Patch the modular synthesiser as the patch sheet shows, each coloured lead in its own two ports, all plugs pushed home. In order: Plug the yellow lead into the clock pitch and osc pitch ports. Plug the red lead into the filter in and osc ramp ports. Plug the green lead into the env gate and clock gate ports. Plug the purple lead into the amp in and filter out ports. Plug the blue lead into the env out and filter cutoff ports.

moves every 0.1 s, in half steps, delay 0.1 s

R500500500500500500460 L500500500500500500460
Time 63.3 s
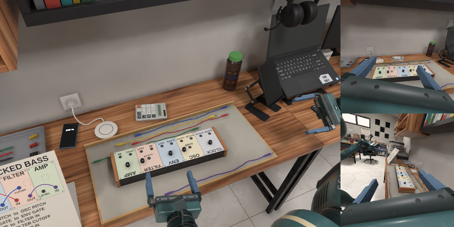C546 R612662400402507481480460589110e687705357 L497662345480509598596520518110e546703245

R501498508503500497460 L500500506496502502460
R500496518505500491460 L501498514491504508460
R499496526508500481460 L500496518484508513460
R501496527512500476460 L500496518476512516460
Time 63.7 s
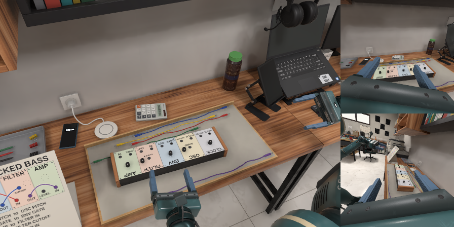C546 R612662403402512481478459588086e687704359 L498662347482512598596524515086e543702245

R503496524515498473460 L500498516472514518460
R502498520515498470460 L500498513472514521460
R502496520515498470460 L500496513472514521460
R502496520516500472500 L501496514472514521500
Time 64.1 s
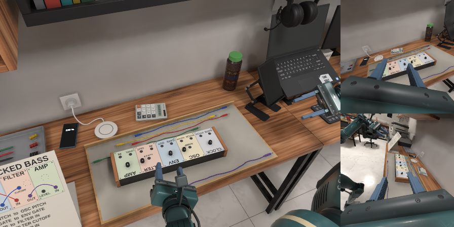C546 R612661408407533482468455583050e692696372 L498661351489530595592539499050e527696245

R500496521516500472500 L501498514470514519500
R502496520515498470500 L500498513472516518500
R503494521515498470500 L500496513473516519500
R502494520515500473500e498454546 L500496513472514521500
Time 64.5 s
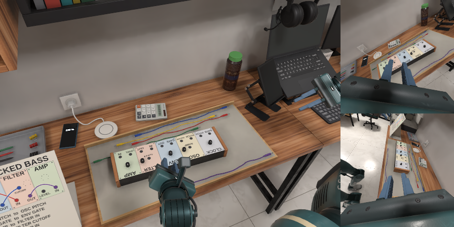C546 R612660412417554486457454578024e696686383 L497660354493548588585549480023e510683247

R502496520515500473500e493456542 L501496514472514521500
R500496521515500470500e490454542 L500496513472514521500
R502496520515498473500e496450539 L500496513474514518500
R501496517512498476500e501450533 L499496510476512516500
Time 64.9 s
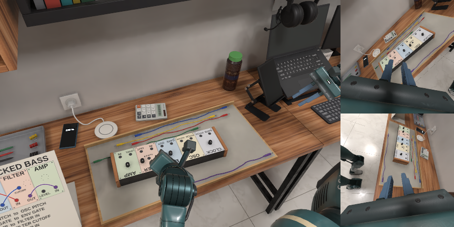C546 R612660416430571493447456572024e695676393 L498659357493564577573555461023e496665249

R501496517511500478500e505450528 L498496509479510516500e471442528
R501494517512500476500e501446527 L497496510477510517500e476490556
R501494517515498473500e495446527 L498498514474512518500e478516578
R500494518515498473500e488448526 L501496517473514519500e481510584
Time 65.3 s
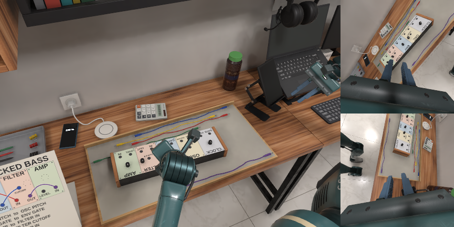C546 R613659420444583499439459568024e695665399 L497659359490575565563555445023e489653256

R500496521515500473500e484450525 L503494515473516519500e485502585
R500496521516500472500e478450526 L500492516473514519500
R502494520516498472500e478454523 L500494516472514521500
R500494518513498472500e475456520 L500496516472514521500e494482571
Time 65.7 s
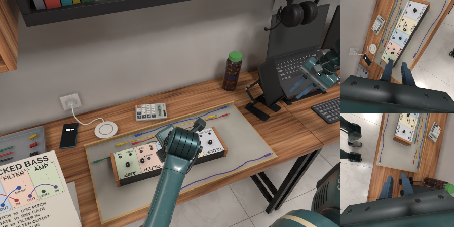C546 R613658425463592509430466563024e692654405 L497658362485585550549550429023e486654274

R500494518513500472500e473458519 L501496514472514521500e495470561
R500494518516500472500e472458518 L500494516472514521500e497464556
R500494518516498472500e471458515 L500494516472514518500e500462555
R499494520516498472500e473458513 L500494516473514519500e502460549
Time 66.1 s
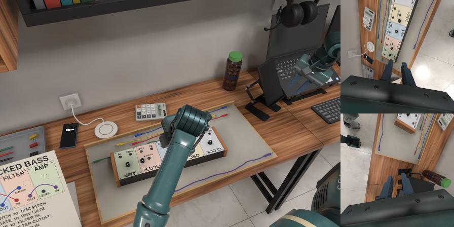C546 R613657429482597519423474559024e686645409 L498657365476591533533540414023e485649288

R499494520515498470500e471458512 L503496515472514521500e504458548
R500494518515498470500e472456511 L503494515472514521500e505450544
R500494518515500473500e475454505 L500494516473514519500e506440536
R500494518515500473500e476448503 L500494516473514519500e508434533
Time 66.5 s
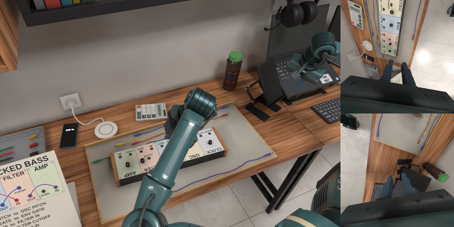C546 R613656433503595530418485555024e680636412 L498656369465592517519525405023e486639298

R499494520516498472500e475446502 L500496516473514519500e514434536
R499494520515498473500e476450500 L500496516474514518500e517444536
R499494520511500478500e477458499 L501496514477512515500e517454530
R500494521509500484500e480468499 L501496517482508511500e517466530
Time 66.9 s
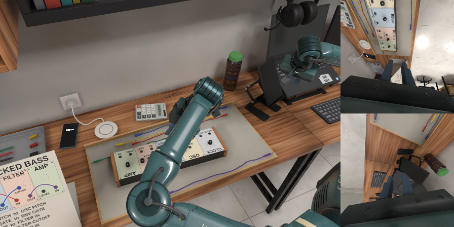C546 R613655436519590539416495554024e675625412 L498655372454589504508509401023e489626305

R500496521508498488500e486478498 L502496520489506509500e516476527
R498498514 L502498513493504505500
R499498504501500498500 L502498504
hold
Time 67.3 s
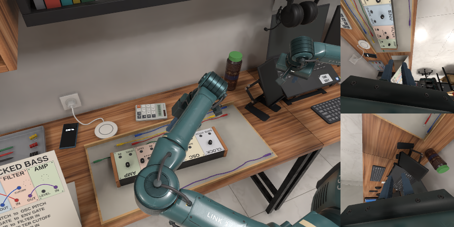C546 R613654441527586544415500553024e672620412 L498654375449586498503499400023e492621311

hold
hold
B501502499
B502506498
B504510496
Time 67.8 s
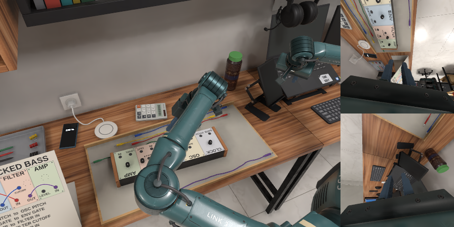C546 R613654441527586544415500553024e671620412 L498654375449586498503500400023e492621311

B505515494
B507519492
B509523490
B510527489
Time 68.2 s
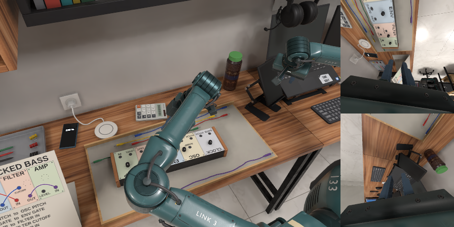C546 R610654440528586543416500554024e667620410 L494654376449586499502500400023e486621312

B511530487
B512532486
B513534485
B514536485
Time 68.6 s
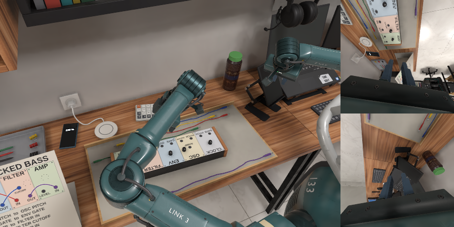C546 R602654438529586542418500557024e658620406 L485654378449586501498500400023e473621315

B514538484
B514539484
B515539484
B515538484
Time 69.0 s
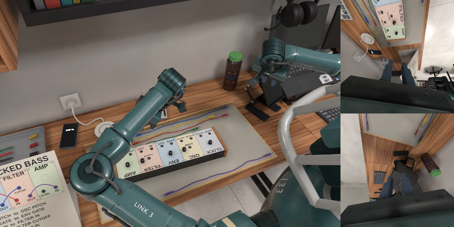C546 R591654436531586541421500561024e647620401 L470654382449586503493500400023e457621319

B514536484
B513535485
B512534486
B512531487
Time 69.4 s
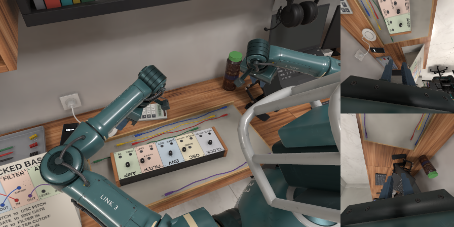C546 R581654434533586539424500565024e635620397 L458654386449586506488500401023e442621324

B511528488
B509525490
B508521491
B506517493
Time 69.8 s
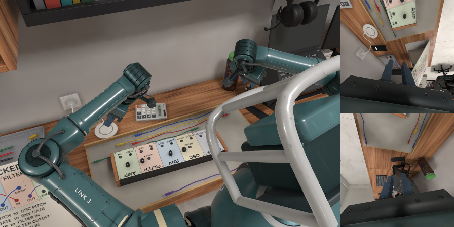C546 R573654434535586538426500568024e625620395 L448654390449586507485500401023e430621328

B505513495
B503508497
B502504498
hold
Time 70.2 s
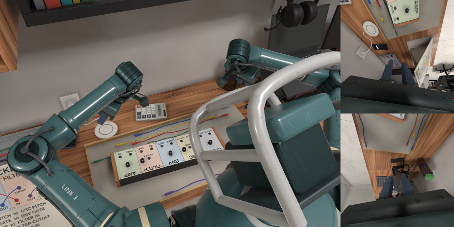C546 R568654433535586537428500569024e621620394 L443654392449586508483500401023e424621330

hold
hold
hold
R500504500 L500504500
R500514500e500514500 L500514500e500514500
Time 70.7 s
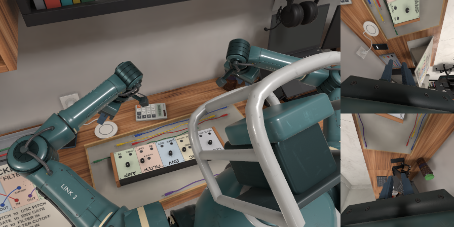C546 R569654433535586537428500569024e621620393 L443654392449586508483500401023e424621330

R500528500e500528500 L500528500e500528500
R500538500e500538500 L500538500e500538500
R500546500e500542500 L500546500e500542500
R500552500e502548501 L500552500e498548499
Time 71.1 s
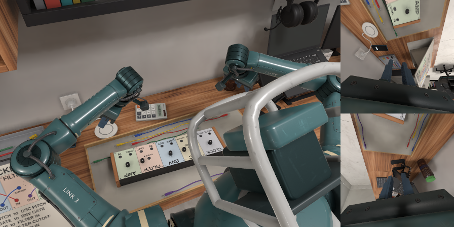C546 R569659433535586537428500569024e621625393 L443659392449586508483500401023e424626330

R500548500e500546500 L500548500e500546500
R500542500e500542500 L500542500e500542500
R500542500e500542500 L500540500e500542500
R500542500e500542500 L500542500e500542500
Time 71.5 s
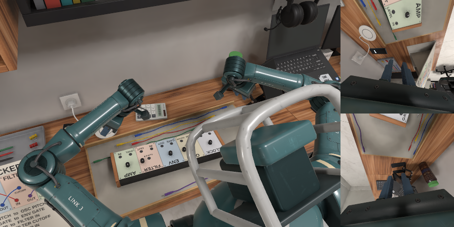C546 R569669433535586537428500569024e621635394 L443670392449586508483500401023e424635330

R500544500e500542500 L499544502e500542500
R500540500e500540500 L500540500e500540500
R500536500e500538500 L500536500e500538500
R500538500e500538500 L500538500e500538500
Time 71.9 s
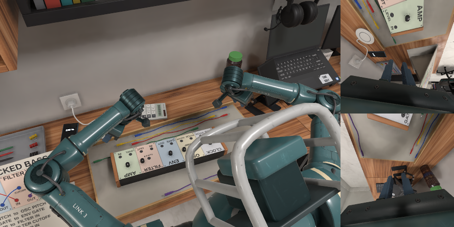C546 R569679433535586537428500569024e621644394 L443679392449586508483500401023e424644330

R500538500e500538500 L500538500e500538500
R500538500e500538500 L500538500e500538500
R500536500e500538500 L500536500e500538500
R500538500e500538500 L500536500e500538500
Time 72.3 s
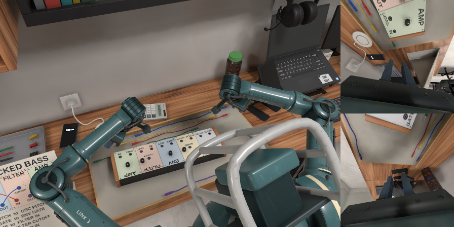C546 R569686433535586537428500569024e621652394 L443687392449586508483500401023e424652330

R499538502e500538500 L500538500e500538500
R500538500e500538500 L500538500e500538500
R500534500e500536500 L500534500e500536500
R500526500e498532499 L500526500e502532501
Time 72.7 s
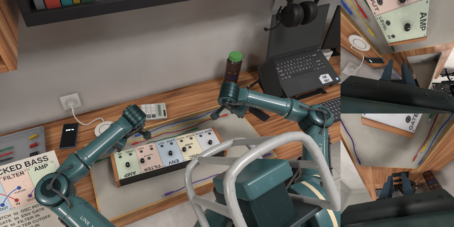C546 R569695433535586537428500569024e621660394 L443695392449586508483500401023e424661330

R500514500e498520499 L500514500e502520501
hold
hold
hold
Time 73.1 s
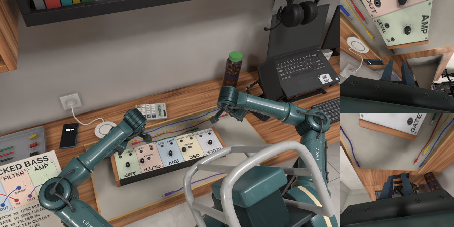C546 R569698433535586537428500569024e621664393 L443698392449586508483500401023e424665330

hold
R498502503500500500492 L501502503
R487504520501506498500e479484504 L498504520e512492511
R473506540502512497500e455468507 L498508540500496500500e522478522
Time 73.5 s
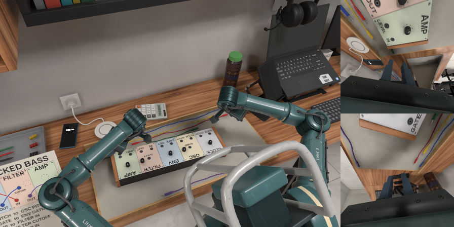C546 R569698433535586537428500569024e620664394 L443698392449586508483500401023e424665330

R464506556503520495500e431462510 L498510554499484502500e540468538
R460508565503524495500e411464508 L498510561500470504500e556468552
R457512570506526494500e394468505 L498512565502462505500e570472559
R455514569506526494500e385478500 L497516567502462505500e580480563
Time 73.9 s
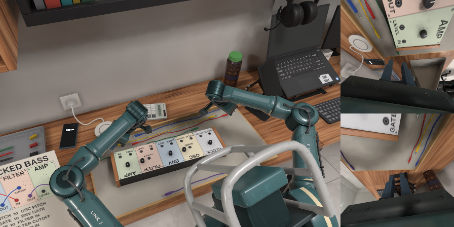C546 R562700444543584533438501578016e607657395 L443700402448585502495499400023e432659338

R460516565506524494500e388502500 L497516563503466504500e580490558
R463518558505520496500 L498518554501472503500e577504552
R467524551505518496500 L499522547501476503500
R474538538505516496500 L499536538500478504500
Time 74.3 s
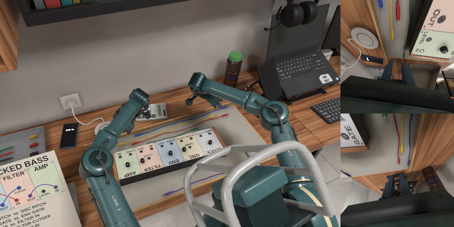C546 R553703458552581527453501588016e583657395 L443703415447584488520499402023e449657350

R483552527502512497500 L500550525501480503500
R491554516501508498500 L499552513501488503500
R495544504 L500544504
R499526502 L502526501
